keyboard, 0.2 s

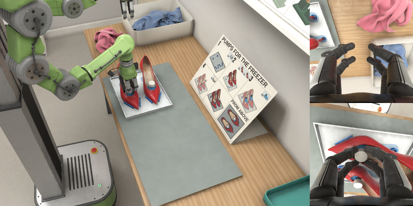R -126 963 1025, 0 100 0, -48 0 88, 12, tips 18 -14 147, 18 14 147, -18 13 146, -18 -14 147. L -144 781 1390, 0 100 0, -23 0 97, 29, tips 18 22 147, 18 -22 147, -18 -22 147, -18 22 146. Base. Camera 1041, 0 72 69, 100 0 0

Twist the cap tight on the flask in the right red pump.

R> s1 z8 thumb 0 -2 0 middle 0 1 0 ring 0 -3 0
